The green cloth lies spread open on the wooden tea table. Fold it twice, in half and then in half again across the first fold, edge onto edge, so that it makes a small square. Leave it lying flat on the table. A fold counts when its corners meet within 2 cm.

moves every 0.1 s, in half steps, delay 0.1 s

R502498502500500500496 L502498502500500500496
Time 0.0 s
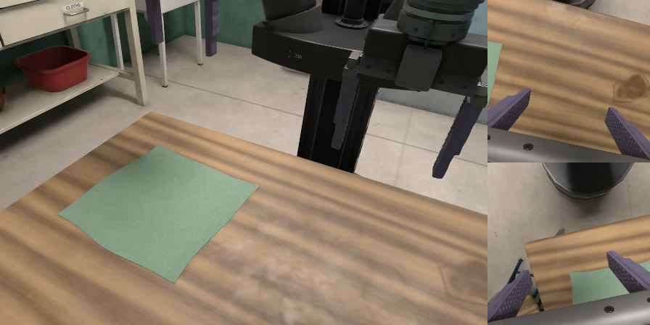C537 R473561418500600500590500456110e490458494 L547564338500600500590500456110e587474410

R499504496500494500500 L493504505500508500500
R494512487500482500489 L480510511500520500489
R487522478500468502500 L465520519498532500500
R482530469498458502482 L452528526498546500482
R481534463498452502500 L443530531498554500500
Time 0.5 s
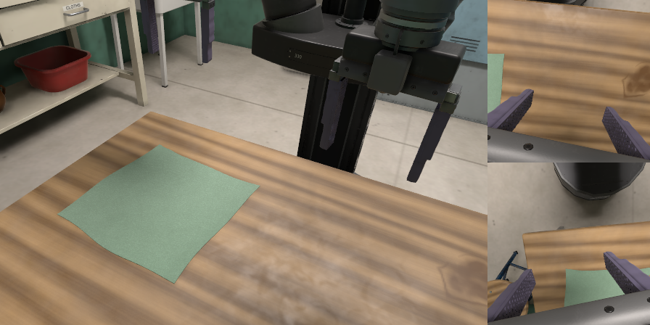C537 R471564414500600500596500473097e488459490 L541567341500600500580499440097e586475410

R477534461500450502492 L441528530498556500491
R477534459500450502500 L441528532498556500500
R477534461498450502492 L441528532500556500493
R479534461498448502500 L441528532500556500500
R479534461498448502493 L441528530498554502492
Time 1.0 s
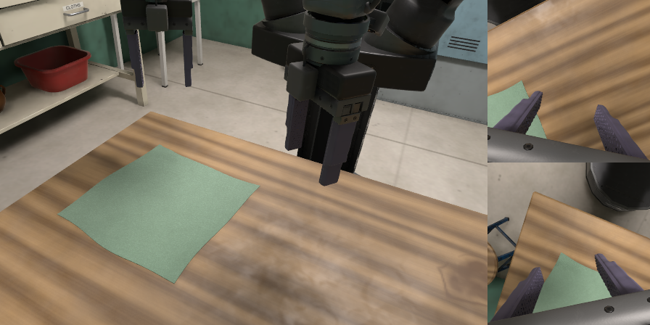C537 R465574403499600499598501520076e482466479 L525576349500600499538499408077e579479410

R479536461500450502500 L443530533498554502500
R481536463500450502497 L443532531498556500497
R481540465498450502500 L444534529498556500500
R482542467498450502500 L446538529498554500500
R486540472497452504500 L452538526498552500500
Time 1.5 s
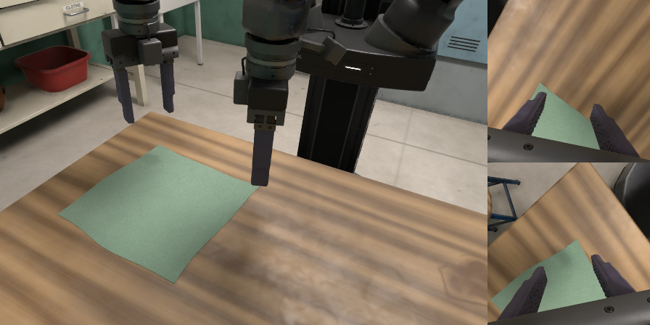C537 R459585393499600499577502564066e476477468 L509585357499600497486497401066e572486409

R489540476498456502500 L461538523500548502500
R492534483498464502500 L472534516500538502500
R495526489498474502500 L480528511498528500500
R499514496500484502500 L491518509498518500500
hold
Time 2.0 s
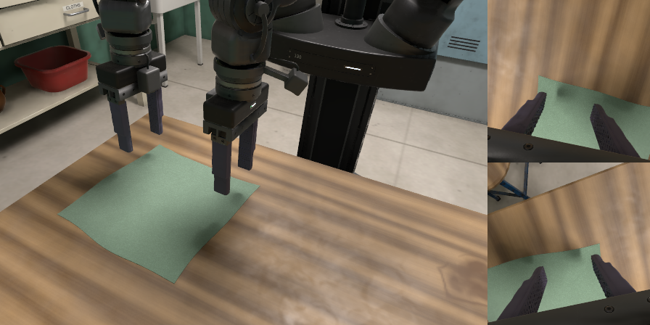C537 R456595387498600497551503586066e472486463 L500595362499600497451497413066e566494408

L502498500
hold
hold
R502498500
hold
R504496501 L504498503
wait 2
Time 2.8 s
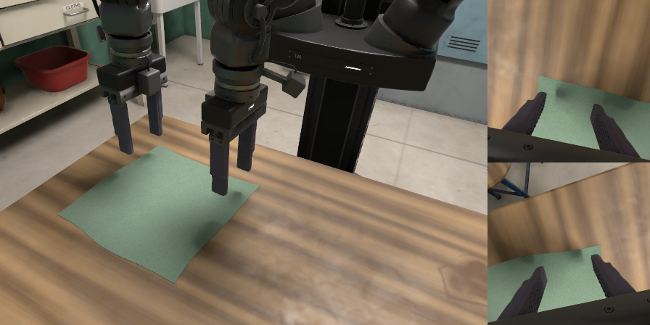C537 R456595387498600497550503586066e472486462 L499595362498600497450496413066e566494408

hold
R502514500500500498500 L504514499502502500500
R504532501502500498500 L504532499506502499500
R502538500504500499500 L504538499
R502532500502500498500 L502532500502500498500
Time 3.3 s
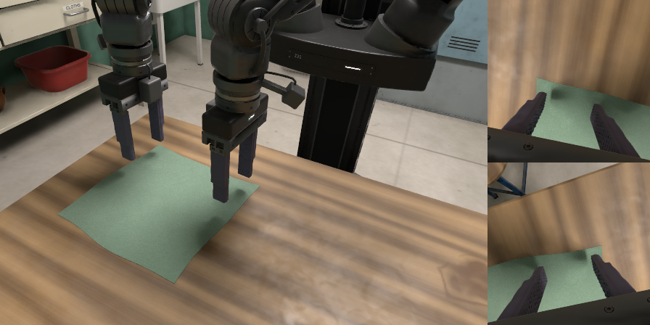C537 R457599387499600499550502586066e471488461 L500600362499600499449499414066e565497407

R502522502 L502522500
R502514500 L502516502
R502512500 L502512500
R502510500 L504510501
hold
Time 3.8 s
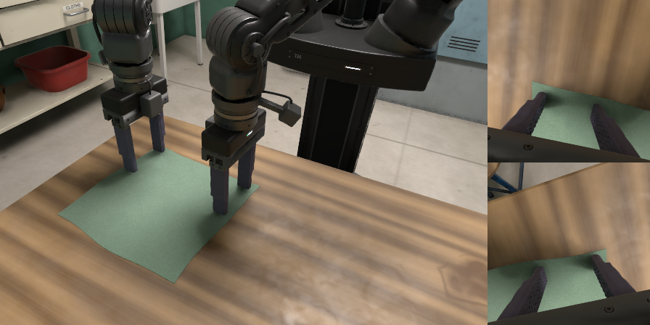C537 R457605387500600499550501586066e470492459 L500605362500600500449500414066e563501406

hold
hold
R502502500500492500500 L507502511500492500500
R500502498500484500500 L513502520500484500500
R501502494500476500500 L522502533500476500500
R501502492500470500500 L527502542500470500500
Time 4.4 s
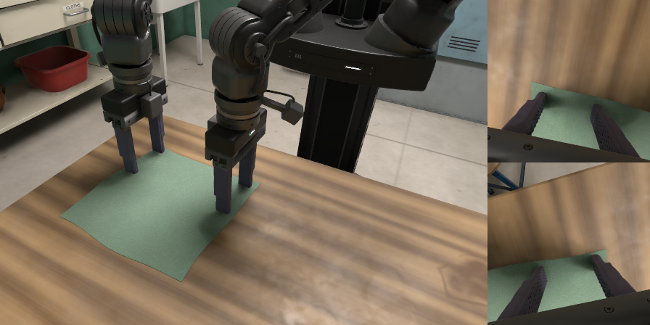C537 R457605387500600500545500589067e470493458 L501605364500600500455500411066e564499406

R503502492500472502500 L523502537500472500500
R503500494500480502500 L518500529502480500500
R503492496500488500500 L512492516502490500500
R500482498 L503482505
R496468483 L496468485
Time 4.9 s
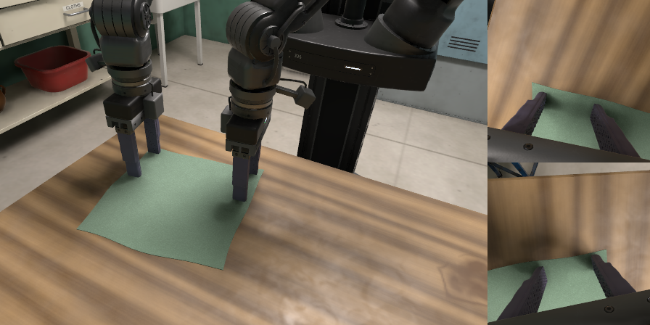C537 R457605385500600500526500596066e470495457 L506605371499600501473500404066e567491409

R491460464 L493460465
R485464447 L491464446
R484472441 L490474440
R486480452 L491482450
R492486469 L494486467
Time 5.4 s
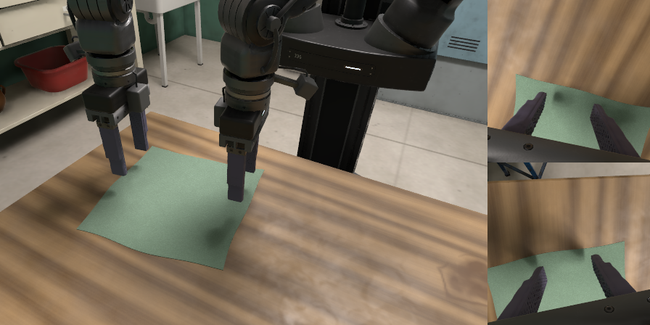C537 R453597374501600500526500597066e472500452 L503597361500600501473501404066e566495407

R498490486 L498490486
hold
R500498502
hold
R500502502 L502502500
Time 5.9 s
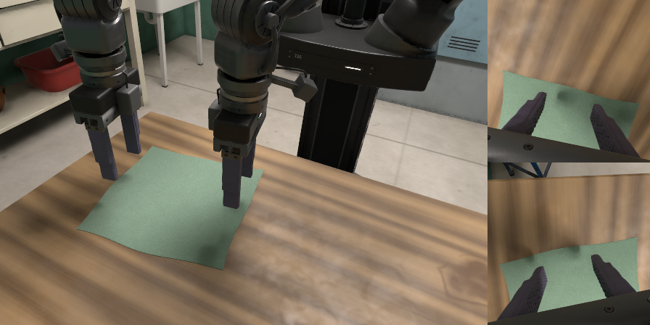C537 R452595370500600500526500597066e474503448 L502595356499600501473501404066e565499406

R500520502498502502500 L500522500498500498500
R500540502498504502500 L500540498
R499542504 L500542500
R500532502 L502532500
R502522500500500500500 L502524502
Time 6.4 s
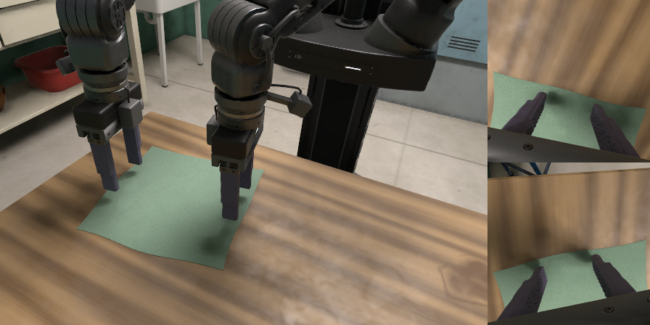C537 R451602370500600499528501596066e474506448 L502602356501600500473500404066e563503405

R502518500 L502518500
L502508500
R502504502
hold
hold
L504504501
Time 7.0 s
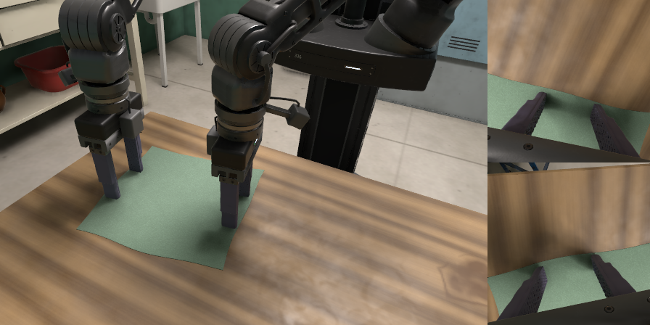C537 R451605370500600500528500596066e474508447 L501605356500600500473500404066e563505405

R500502502500500500490 L504502501500500500490
R500502502500500500490 L504502501500500500490
R500502502500500502490 L504502501500500500490
hold
R502502502500500500490
R502502502500500500490 L504502501500500500490
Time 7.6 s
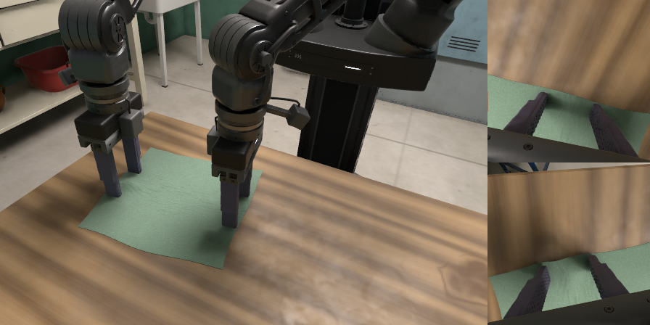C537 R451605370500600500528500596057e474509447 L501605356500600500473500404059e563505405

R500502502498500500490 L504502501500500500490
R500502502498500502490 L504502503500500500490
R500502502500500502490 L504502503498500500490
R502502502500500500490 L506502501498500500490
R502502502500500500490 L504502501500500498490
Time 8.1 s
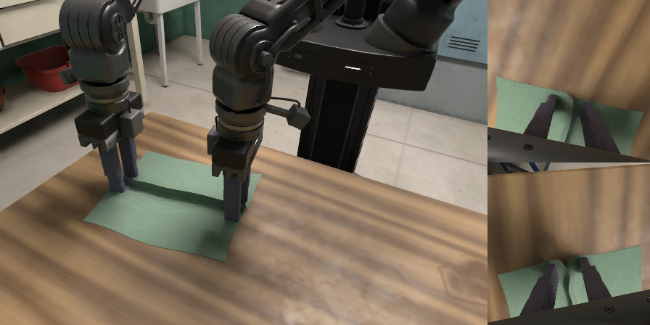C537 R451605370500600499528501596032e474508447 L501605356500600500473499404037e563505405

R502502502500498500490 L504502501500500498490
R500502502500498500490 L504502501500500500490
R500502502500500500491 L504502501500500500490
R502502502500500502493 L504502501500500500491
R502502502500500502495 L504502501500500500495
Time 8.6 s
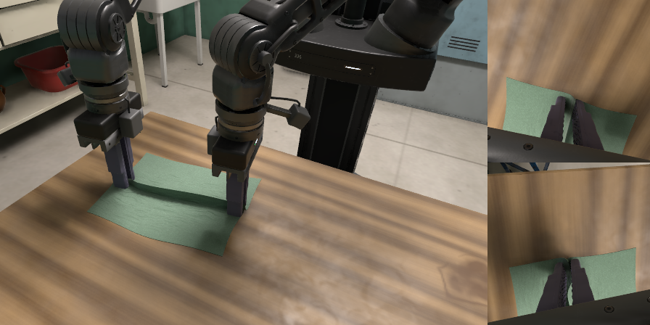C537 R451605370500600499527501596009e473509447 L502605356500600500473500404011e563505405

hold
hold
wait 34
R501492504 L504492503
R501480504 L504480503
R500464502 L504464503498500500500
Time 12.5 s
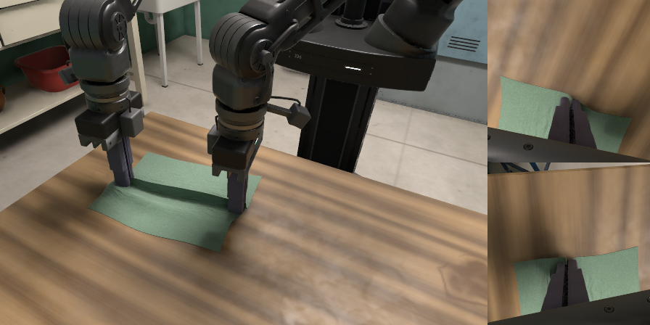C537 R451604370500600499527501596003e474508447 L502605356500600500473500404003e563505405

R502450502 L504450503
R502434502496500501500 L504436503496500501500
R503426505494502503500 L502426500494502501500
R509426509490512503500e495444538 L502426488490512503500
R518434517485526504500e498432548 L502436474485526504500
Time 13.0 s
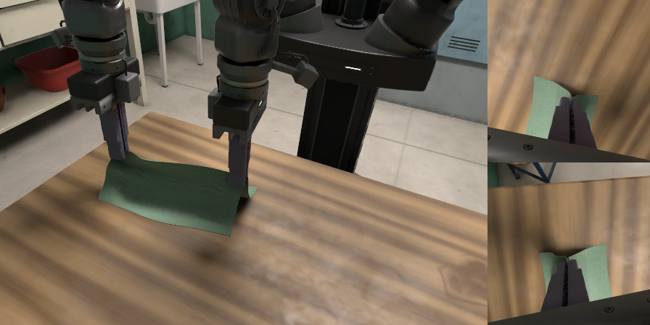C537 R452589370498600495529505596003e474498451 L502589355499600495472495404003e566495407

R529448524483540508500e511420552 L500448458483540508500
R541462528483550510500e526420548 L497460447483550510500
R549478529485556510500 L494478443485556510500
R553492527486558510500 L489492444484556512500
R556498522488556513500 L485500449486556512500
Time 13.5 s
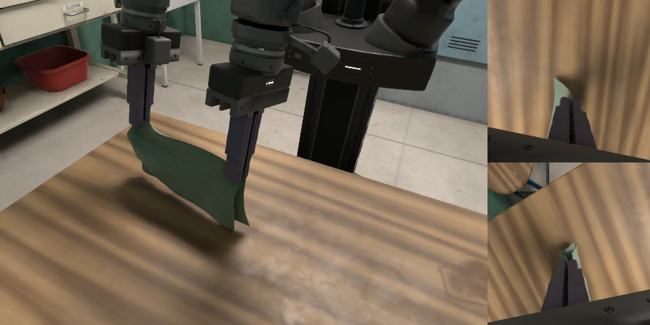C537 R461578377485597483565523573003e478477464 L500578342486598484435479427003e572489406

R556498518490554513500 L480498455488554513500
R549502513492548511500 L483500463492546513500
R539504509495536507500 L487504476494534511500
R522504505499520504500 L493502489497518506500
L498500498498506502500
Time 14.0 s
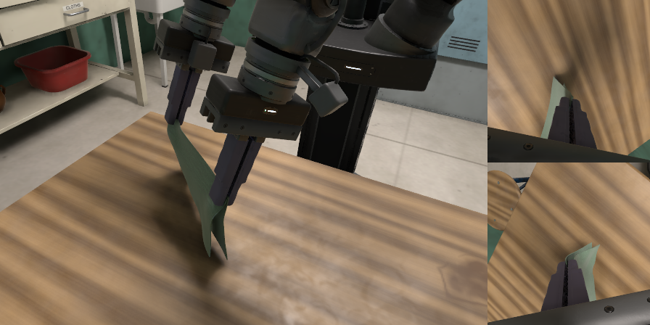C537 R474579380469594485585535539003e491470463 L496579332470594486415466460003e578496398

hold
hold
hold
hold
hold
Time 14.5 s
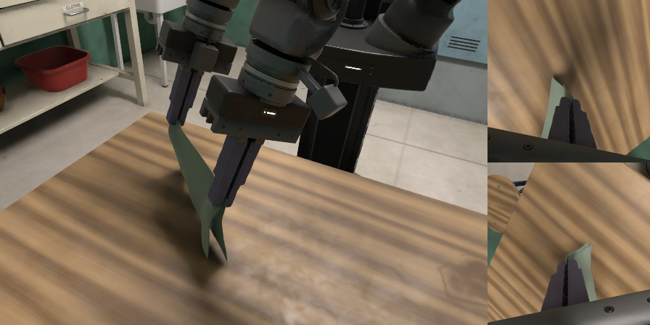C537 R473579380469594486586534538003e492470462 L495579332469594485414466461003e578497398

hold
hold
hold
hold
hold
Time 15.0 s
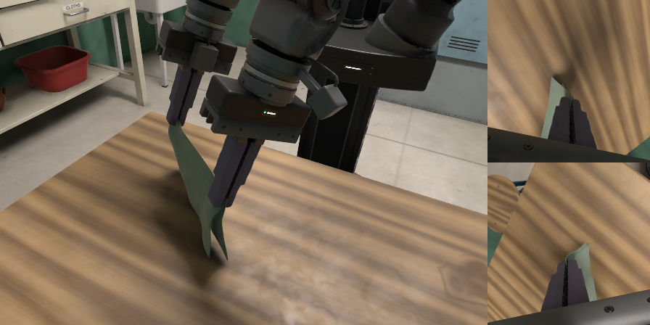C537 R473579380469594486586534538003e492470462 L495579332469594485414466461003e578497398

hold
hold
hold
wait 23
R524504513503500492500 L523504511503500492500
R551512525506500483500 L549512523508500483500
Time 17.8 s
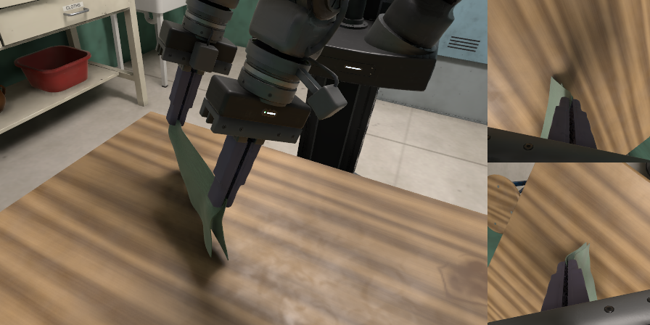C537 R473579380469594486586534538003e492470462 L495579332469594485414466461003e578497398

R570518534511500475500 L570518534511500475500
R580524537514500472500 L584524538512500469500
R582536537514500470500 L584532538512500469500
R578544535512500473500 L578542537512500473500
R568552531506500485500 L568550531508500485500
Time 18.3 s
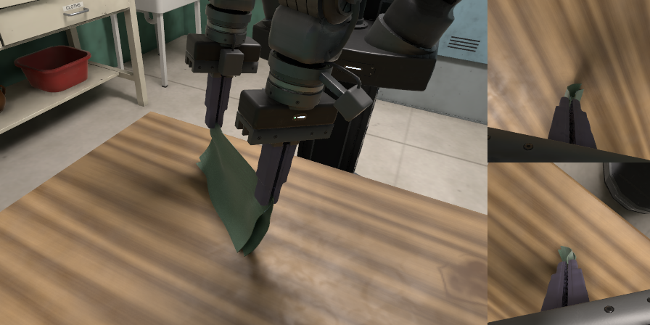C537 R492585388490599495591511541003e489471462 L513585340491599495409490459003e580493399

R559558526503500496500 L561556526
R548554521499500504500 L550554521498500502500
R534546517497500506531 L536546517497500506531e520486501
R522536513 L522536513
R513526508498500502500 L513524508500500502500
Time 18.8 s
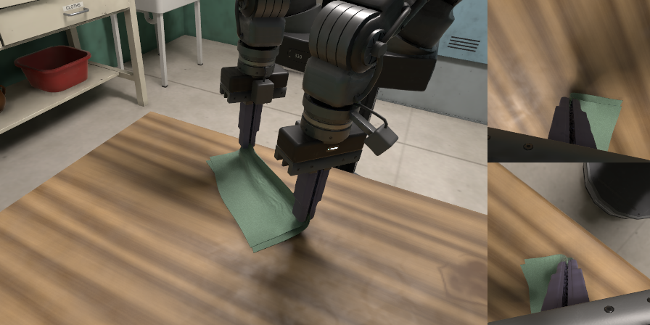C537 R506600395494600498591506541003e493474456 L528600347495600497409494459003e586490398

R507512505 L510512503
L506500503
R504492503 L503492505
R508490503500500498500 L505490505500500498500
R513490508503500494500 L513490508501500494500
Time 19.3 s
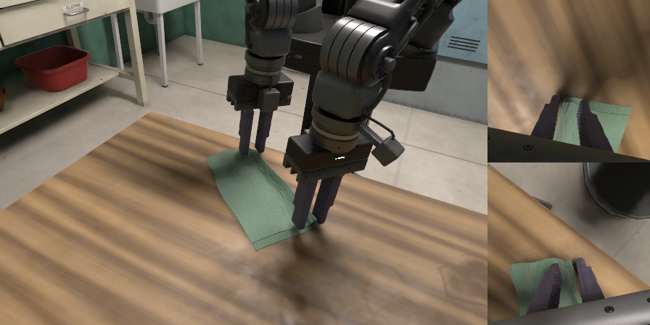C537 R508603396494600497591507541029e494475455 L530603348494600497409494459031e587489398

R519492511503500490500 L521492511503500490500
R525498511503500490500 L522498513505500491500
R527504512505500491500 L524504513505500493500
R523508509505500493500 L523510511503500492500
R517512508503502492500 L519510509503500492500
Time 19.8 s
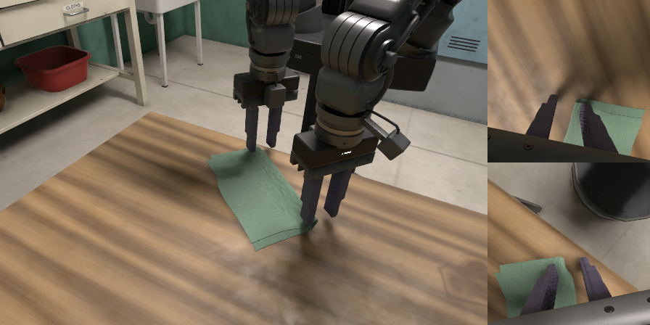C537 R514602398501600500591499541034e493475455 L535602350501600500409501459034e587488398

R513514508501500494500 L511512508503500494500
R509512505 L507512505
L506506503
L504502503
R501506504
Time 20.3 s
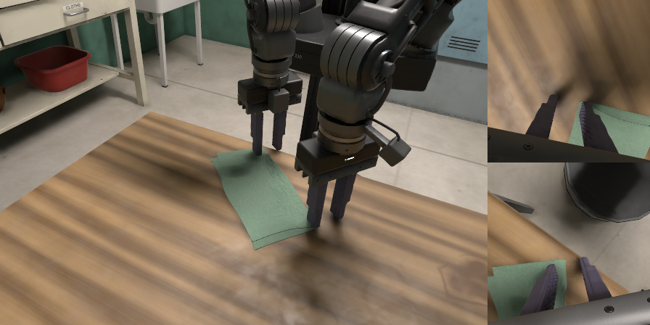C537 R516605399504600501591496541034e492477454 L538605351505600502409505459034e587489398

hold
R501502504 L502500502
R501492504 L502488502
R500476502502498498504 L504474503500498500504
R491460493500490500500 L505458509500488500500
R478452481496478499513 L508452515502476500513
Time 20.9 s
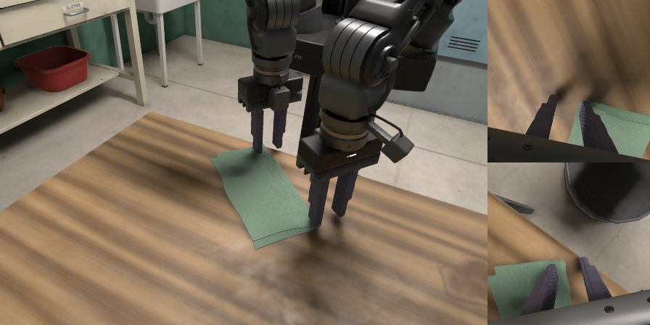C537 R516603399505600502591495541034e492476455 L538602351505600502409505458034e587488399

R464458467496460499500 L509458523503460505500
R456468456494448497516 L510468532503448506522
R456478450494442497500 L505478537503442505500
R461486448494440497510 L499486540503442505515
R469496447494440497500 L493494539503442506500
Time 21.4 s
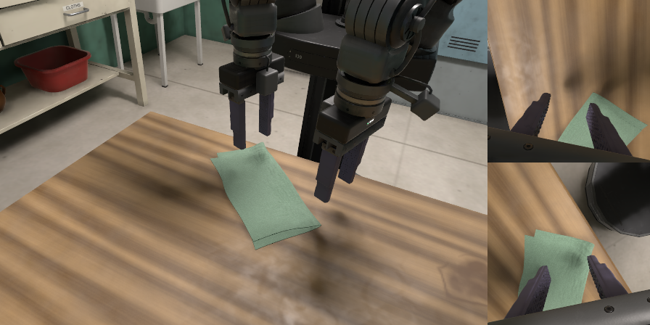C537 R507593389506600500569496573056e485478458 L540593358500600505432503427056e592479404

R477500446494442497500 L487500539503442508500
R483502449495442495500 L483504536501440506500
R486504452495442495500 L477502535499440506500
R490504454497442495500 L471504532499442506500
R498502457496440497500 L466504528499442504500
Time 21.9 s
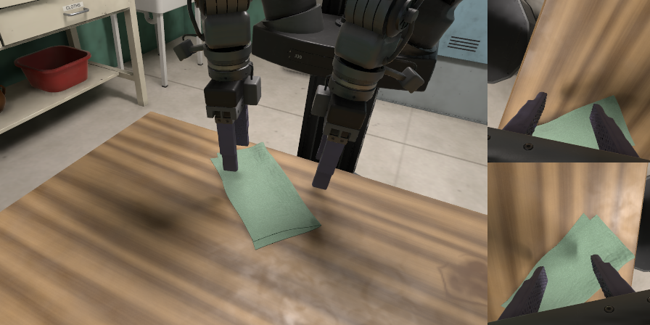C537 R500593375511599500519498598065e480490451 L536593368491600503482501402065e592472410

R501504462496440499500 L463504523498442502500
R503504466496444499500 L461502521498444502500
R505504475498454500500 L468504516498452500500
R504504482498464502500 L475504509498464500500
R503502492498480502500 L485502504500482500500
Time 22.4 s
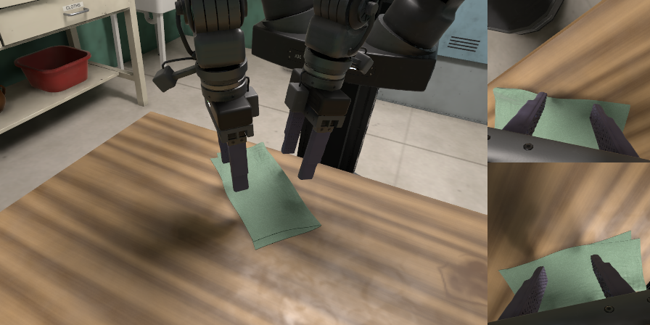C537 R500595365512599504468500595065e483502442 L526595374489599496533500406065e583470417

R502498498 L495500503500494500500
hold
hold
R500502518494502497500
R499506536488502496500e456472542
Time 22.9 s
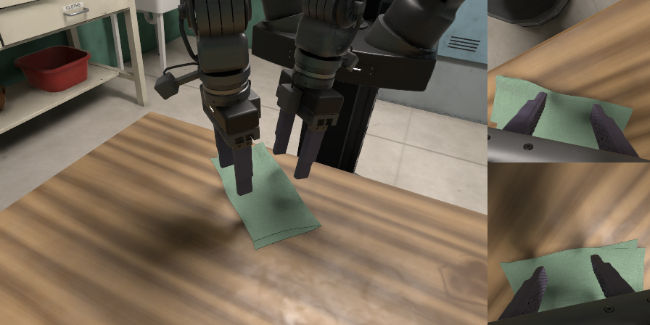C537 R501595363511599504459500591065e484503441 L524595374490599495542499409065e580471418

R497506552484502496500
R496508562481502493500
R497510566479502493500
R497512564481502493500
R501512555485502494500
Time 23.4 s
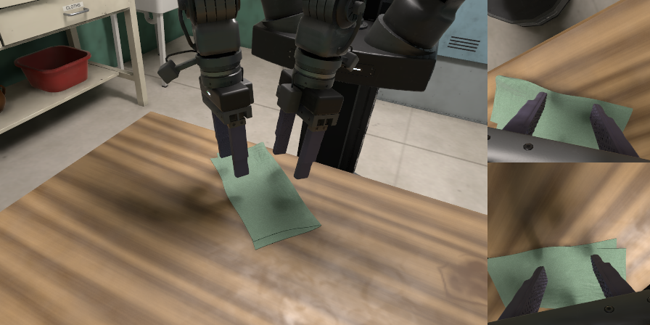C537 R499597377515598488462517591065e472491458 L524595374490599495541499409065e580471418

R500514542489502494500
R501514522494500497500
R501514508
R502514502500500500500 L502498500
R502510500
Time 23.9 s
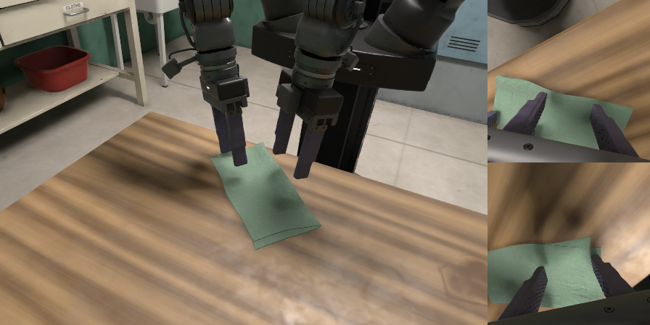C537 R499601386518596479463526589065e468487467 L524595374490599495541499409065e580471418

hold
hold
hold
R498502498
R493502495
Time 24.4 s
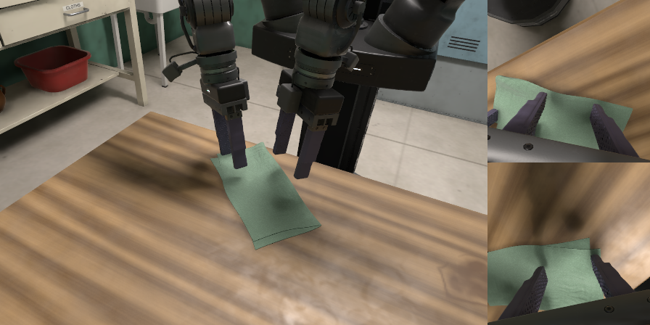C537 R499602386518596480463526589065e468487466 L524595374490599495541499409065e580471418

R489502492
R489502490
R489502490
R491502491
hold
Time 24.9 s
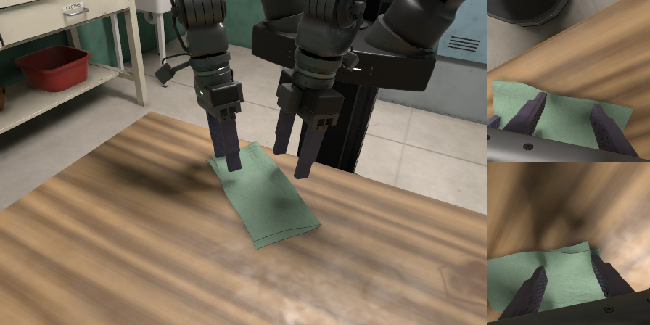C537 R496602383518596480463526589065e467489466 L524595374490599495541499409065e580471418

R498502498
hold
hold
L491504521499502504500
L480510542497504506500
L472512555497504508500
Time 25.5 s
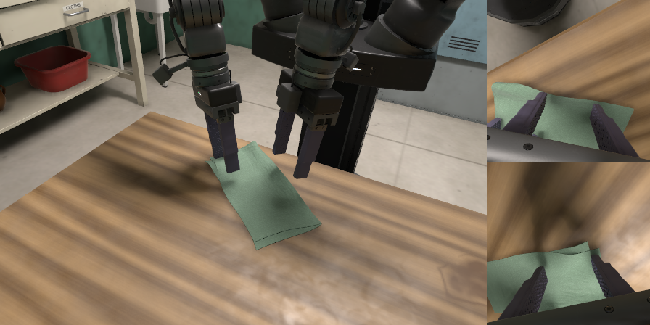C537 R496602383518596480463526589065e467490465 L524595376488599495541500409065e580470419

L470514560497504510500
L472516557497502510500
L478518545497502508500
L485518524499502504500
R500502500 L489518507
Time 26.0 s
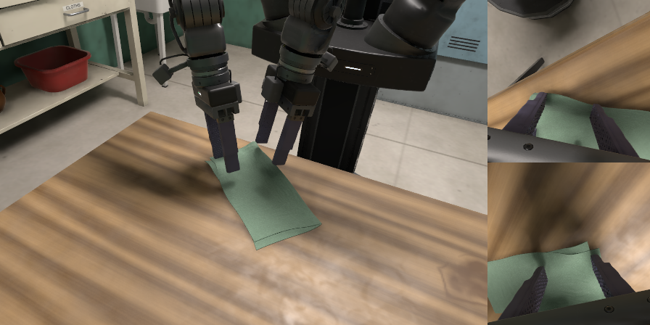C537 R496602383518596480463526589065e467490465 L516600390481598492538500408065e576469424

R496502497 L490516497
R494502497 L491512495
R496502497 L492510497
R496502497 L496508497
R496502497
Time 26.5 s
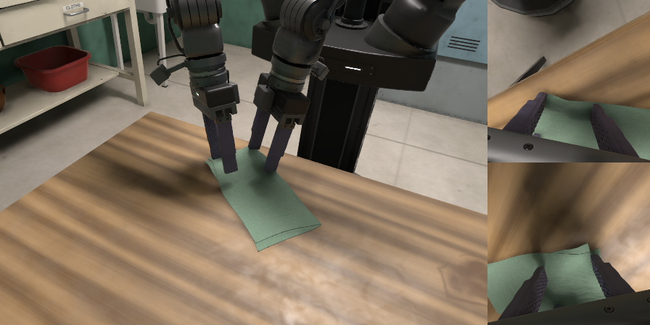C537 R495602382518596479463526589065e467490465 L513604390481598492538500407065e573472423

R496502497
L500498502
hold
hold
hold
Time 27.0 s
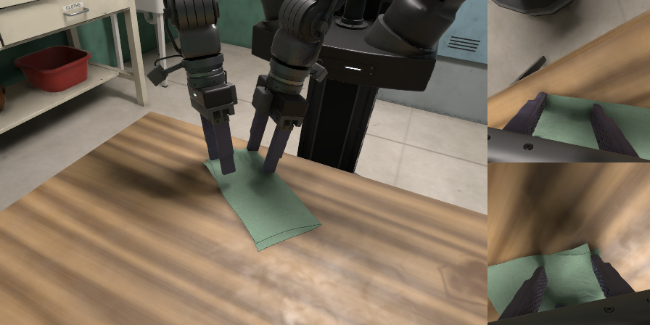C537 R494602381518596479463526589065e467491465 L512605390480598492538500407065e572473422

R498502500
R494502499
R492502497
R492502497
hold
hold
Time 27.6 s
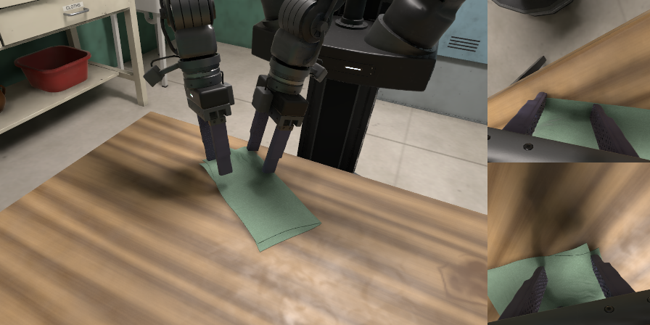C537 R493602381518596480463526589065e466492465 L512605390480598492538500407065e572473422

hold
L502494500501500496500
L500490500503500492500
L492494497503500494500
L485498494503500496500
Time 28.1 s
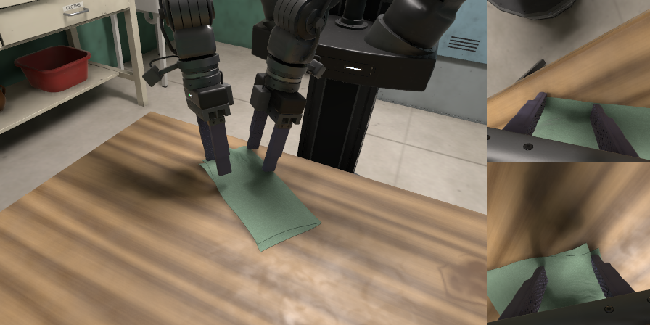C537 R492602381518596480463526589065e466492465 L512604389484598493538500407065e572473423

L486504496
L494510499
R498502500 L498506500
hold
R494502499
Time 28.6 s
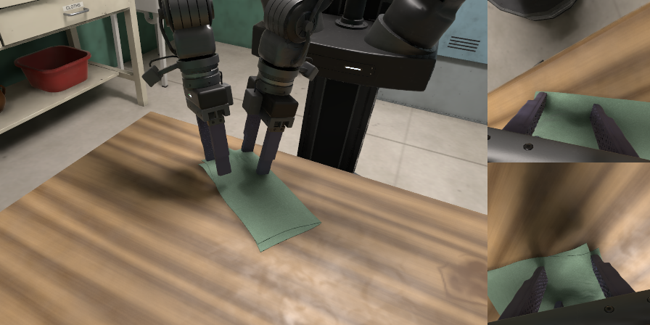C537 R492602381518596479463526589065e466492465 L510605389485599494538500407065e569475422

R492502497
R492502497
R492502497
hold
hold
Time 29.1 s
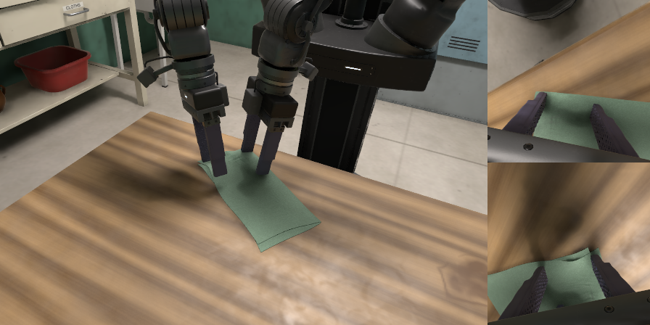C537 R490602380518596479463526589065e466492465 L509605388485599494538500407065e569475422

hold
R500496502496496501500 L502488498
R501490506490492501500 L507474493e507488509
R501488510484490500500 L518466470496500497500e512486504
R500490514482490502500 L528464445495500493500e515492492
R498500514484490502500 L536472426495500493500
